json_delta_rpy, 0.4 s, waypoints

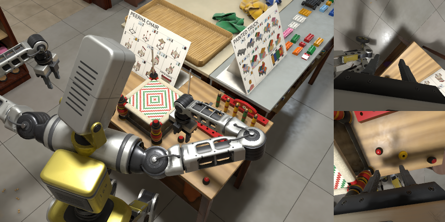R 317 -230 850, 0 1 -100, -39 -92 -1, 54. L 349 379 942, 0 0 -100, 100 5 0, 54. Base. Camera -367 -395 1899, 59 20 -78, 32 -95 0

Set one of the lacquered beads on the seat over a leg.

{"right": {"position": {"x": -17.1, "y": -57.0, "z": -78.2}, "rotation": {"roll": -0.4, "pitch": 0.0, "yaw": 10.7}}, "left": {"position": {"x": 0.0, "y": 0.1, "z": 0.0}, "rotation": {"roll": 0.1, "pitch": 0.0, "yaw": -0.1}}}
